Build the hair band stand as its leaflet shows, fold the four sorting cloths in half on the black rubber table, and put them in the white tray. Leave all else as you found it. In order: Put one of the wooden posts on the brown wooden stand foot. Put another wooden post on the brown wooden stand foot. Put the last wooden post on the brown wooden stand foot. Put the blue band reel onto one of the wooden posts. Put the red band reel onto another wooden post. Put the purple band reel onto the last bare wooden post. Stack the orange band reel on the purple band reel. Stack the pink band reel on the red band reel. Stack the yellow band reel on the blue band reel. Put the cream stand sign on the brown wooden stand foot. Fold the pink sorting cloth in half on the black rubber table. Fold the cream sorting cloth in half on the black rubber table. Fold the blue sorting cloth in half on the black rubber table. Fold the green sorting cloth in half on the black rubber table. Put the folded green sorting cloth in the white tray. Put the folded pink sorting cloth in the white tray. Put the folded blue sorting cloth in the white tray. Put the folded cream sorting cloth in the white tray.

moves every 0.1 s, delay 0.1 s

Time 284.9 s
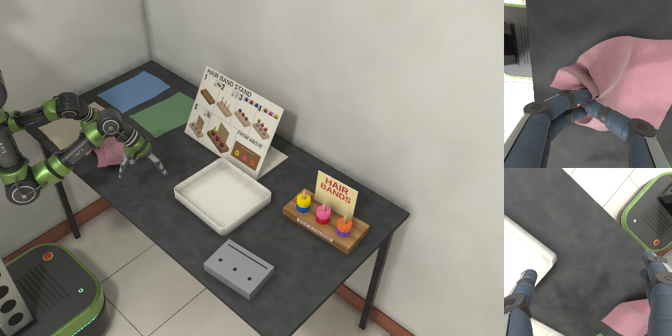C543 R404821577500600500400500497126t500425646i512575647m488574647e316801543 L348840639500600500569500573000t500505640i512495643m488493643e252799620

L511479513
L513483515
L514487516
L515492517
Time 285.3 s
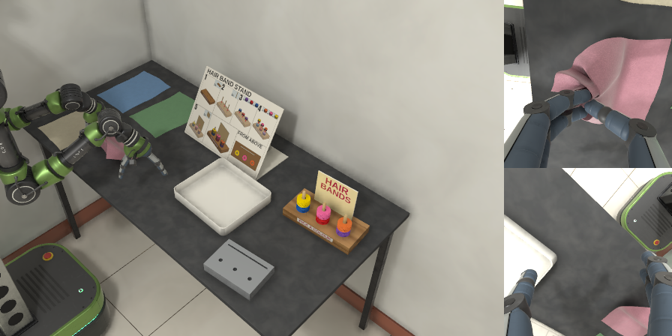C543 R404821577500600500400500497126t500425646i512575647m488574647e316801543 L352834643500600500569500573000t500505640i512495643m488493643e257798621

L515496518
L516500518
L517504519
L517507519501499499500
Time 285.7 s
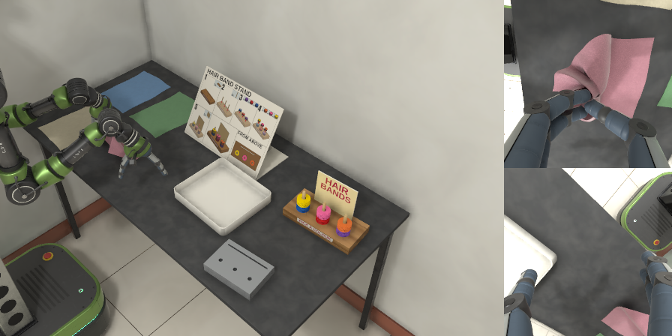C543 R404821577500600500400500497126t500425646i512575647m488574647e316801543 L357832648499600500569501573000t500505640i512495643m488493643e262797623

L517510519
L515511517
L513511515
L510508511
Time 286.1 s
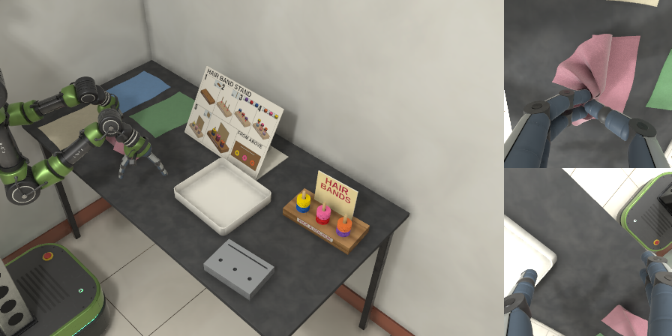C543 R404821577500600500400500497126t500425646i512575647m488574647e315801543 L363835654500600500568500573000t500505640i512495643m488493643e267795625

L507505508
hold
hold
L499500501
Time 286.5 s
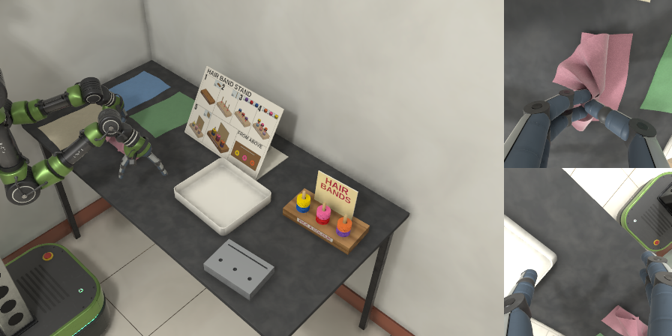C543 R404821577500600500400500497126t500425646i512575647m488574647e315801543 L366837657500600500568500573000t500505640i512495643m488493643e270794626

hold
hold
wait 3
L500500501499500501500
L501501502498500501500
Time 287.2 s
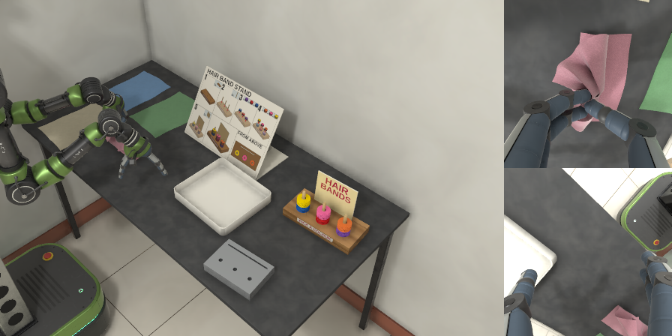C543 R404821577500600500400500497126t500425646i512575647m488574647e315801543 L366837658500600501568499573000t500505640i512495643m488493643e270794626

L502503504496500503500
L504506505495501505500
L505508507493501507500
L507509508491501508500
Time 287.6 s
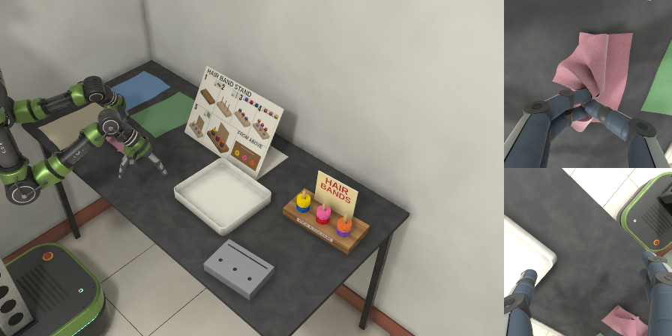C543 R404821577500600500400500497126t500425646i512575647m488574647e315801543 L367839659497600497568504573000t500505640i512495643m488493643e273793628

L506511509490500508500
L506511508490500509500
L505512507491500508500
L504512505491500508500
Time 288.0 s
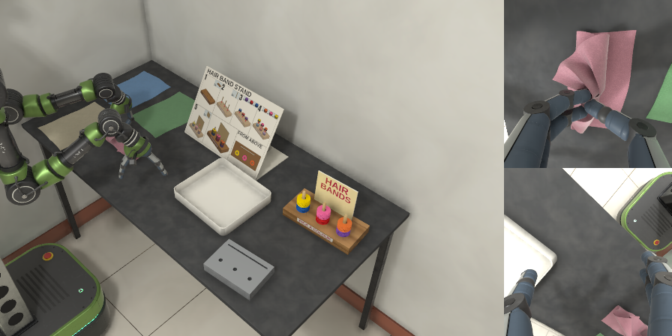C543 R404821577500600500400500497126t500425646i512575647m488574647e315801543 L369842661488599487568517572000t500505640i512495643m488493644e280789632

L502513503492500507500
L500513501492500507500
L498514499493500507500
L497514498493500506500
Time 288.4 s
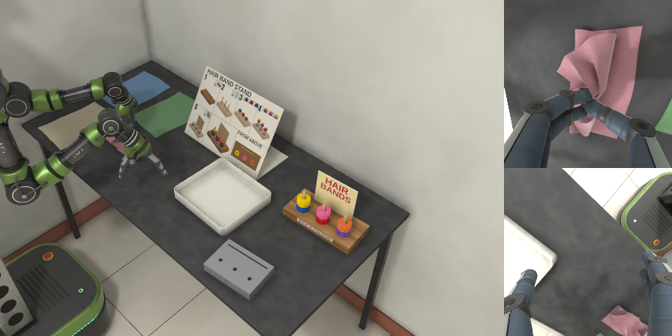C543 R404821577500600500400500497126t500425646i512575647m488574647e315801543 L370846662480596478566530569000t500504640i512495643m488493644e287784635

L496513497494500506500
L496511497494500505500
L497509498
L497506499497500502500
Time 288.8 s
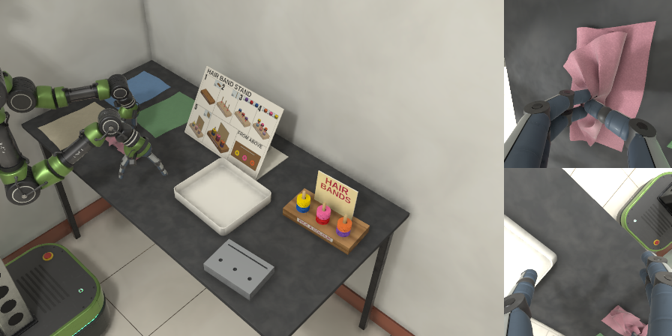C543 R404821577500600500400500497126t500425646i512575647m488574647e315801543 L369851661473592472563539567000t500504640i512495643m488493644e291780638

hold
L498501499499500501500
hold
hold
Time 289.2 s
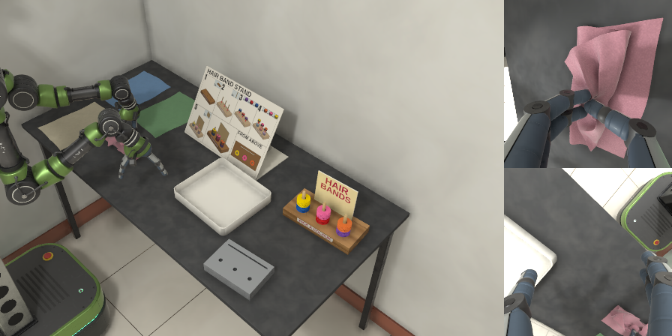C543 R404821577500600500400500497126t500425646i512575647m488574647e315801543 L369852661471591469562542566000t500504640i512495643m488493644e293779638

L499499500
hold
hold
L498496499501500499500
L496493497502500498500
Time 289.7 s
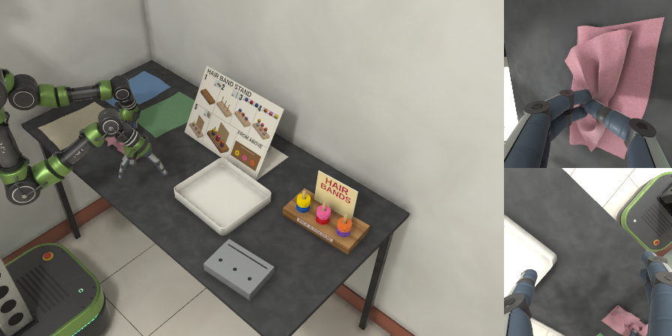C543 R404821577500600500400500497126t500425646i512575647m488574647e315801543 L369852661471591469562542566000t500504640i512495643m488493644e293779639

L493487494504500496500
L490481491505500495500
L487475487507500493500
L484472484508500492500
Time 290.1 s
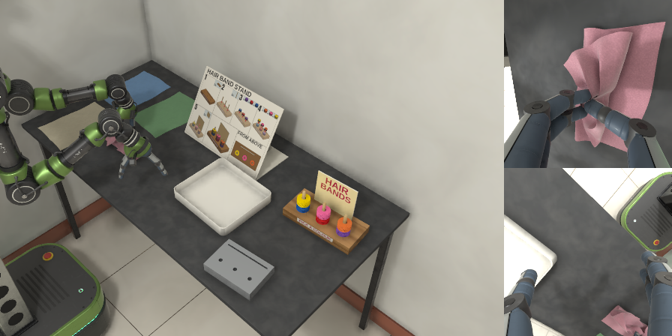C543 R404821577500600500400500497126t500425646i512575647m488574647e315801543 L367848659475593473564537567000t500504640i512495643m488493644e289783636

L481472481509500491500
L479475479510500491500
L476480476510500491500
L474484474510500491500
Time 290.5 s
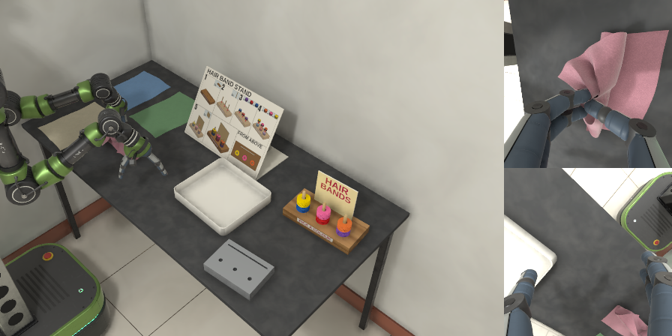C543 R404821577500600500400500497126t500425646i512575647m488574647e315801543 L362840653484597483567523570000t500504640i512495643m488493644e277791630

L472487472510499491500
L472490471510500490500
L472494471509500491500
L472499472508500492500
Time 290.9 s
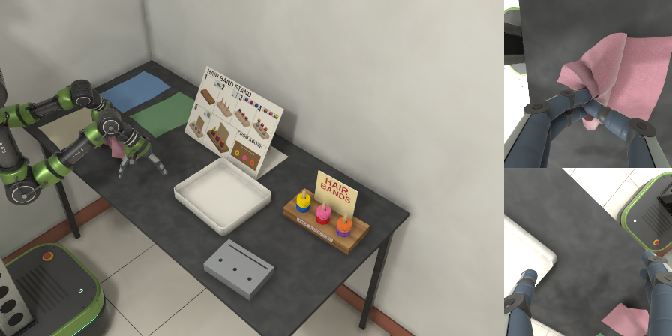C543 R404821577500600500400500497126t500425646i512575647m488574647e315801543 L354836645495600494568508573000t500504640i512495643m488493644e263797624

L473504473
L474510474
L475515475
L476518475
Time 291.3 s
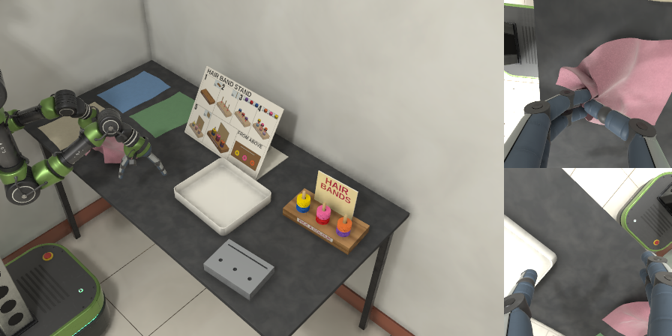C543 R404821577500600500400500497126t500425646i512575647m488574647e316801543 L346838637500600500569500573000t500504640i512495643m488493644e251800620

L477519477
L479519478
L481519480
L483520483
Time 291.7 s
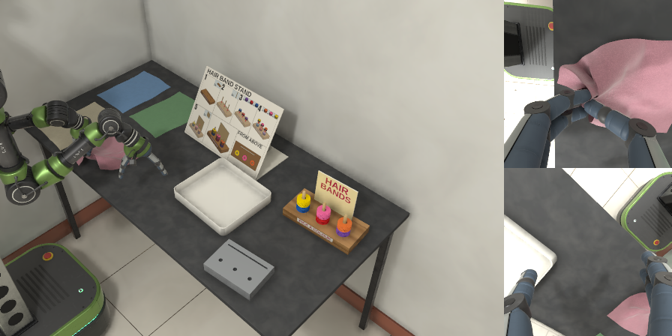C543 R404821577500600500400500497126t500425646i512575647m488574647e316801543 L339844630500600500569500573000t500504640i512495643m488493644e243800619

L486521486
L488521488
L490519490
L491517492
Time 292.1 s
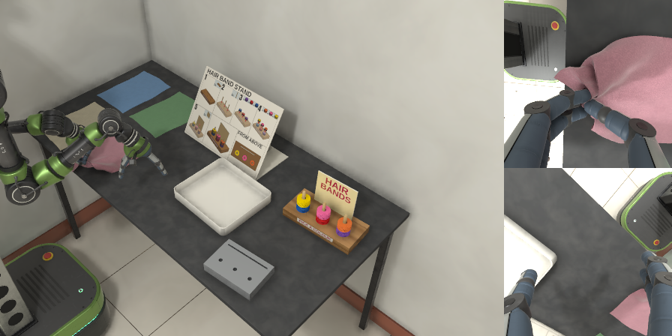C543 R404821577500600500400500497126t500425646i512575647m488574647e316801543 L335850625500600500569500573000t500504640i512495643m488493644e238801619

L493513495
L496509496
hold
hold
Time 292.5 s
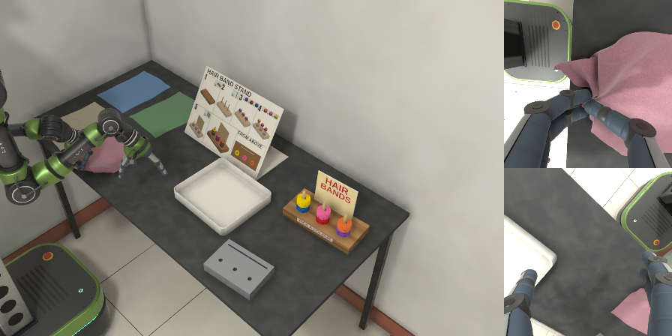C543 R404821577500600500400500497126t500425646i512575647m488574647e316801543 L333855623500600500569500573000t500504640i512495643m488493644e235801619

hold
hold
L497499498
L495498496
L492497492
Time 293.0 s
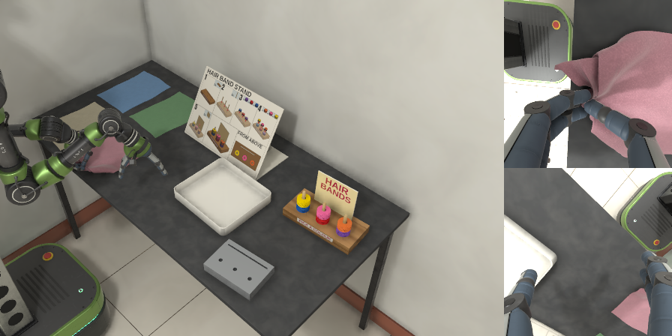C543 R404821577500600500400500497126t500425646i512575647m488574647e316801543 L333855623500600499569500573000t500504640i512495643m488493644e235801619

L488495489501500500500
L485495485
L483495483
L482498482
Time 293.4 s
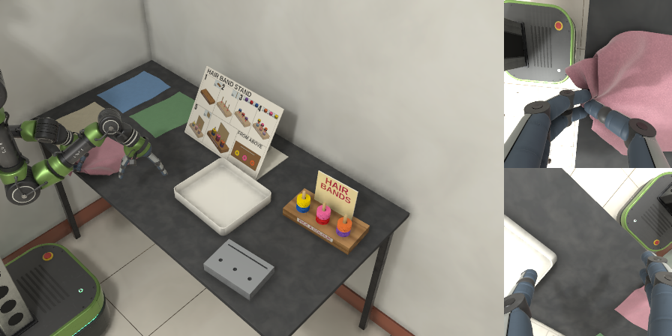C543 R404821577500600500400500497126t500425646i512575647m488574647e316801543 L330854620500600500569500573000t500504640i512495643m488493644e233801620

L481501481
L480505480
L480507479
L481508480
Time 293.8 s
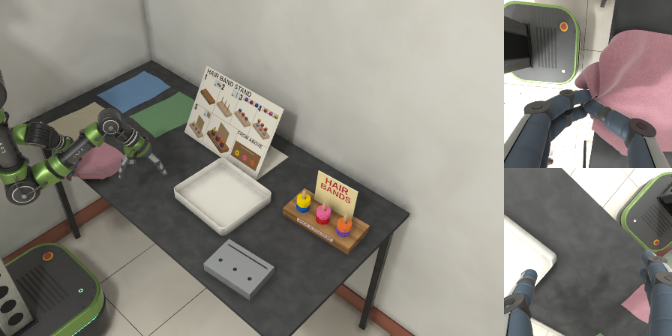C543 R404821577500600500400500497126t500425646i512575647m488574647e316801543 L324854614500600500569500573000t500504640i512495643m488493644e229800621

L483508482
L487507487
L491505491
L494503495
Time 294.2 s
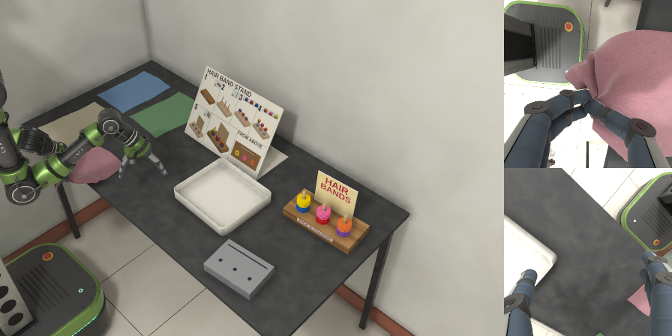C543 R404821577500600500400500497126t500425646i512575647m488574647e316801543 L319857609500600500569500573000t500504640i512495643m488493644e226800623

hold
hold
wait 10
R498500501500499500500t500501500i500499500m500499500
R496501504t500503500i500496500m500497500
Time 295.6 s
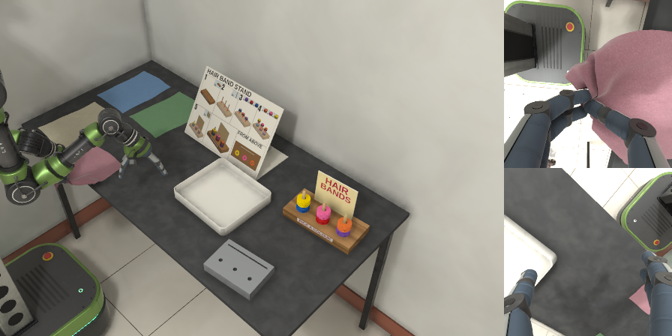C543 R404821577500600500400500497126t500425646i512575647m488574647e316801543 L319857608500600500569500573000t500504640i512495643m488493644e225800623

R492503508500497500500t500509503i500493502m500493502
R489505513500495500500t500503500i500498500m500498500
R485506517500494500500t500503499i500497499m500497499
R483508520500493500500t500508502i500494502m500494502
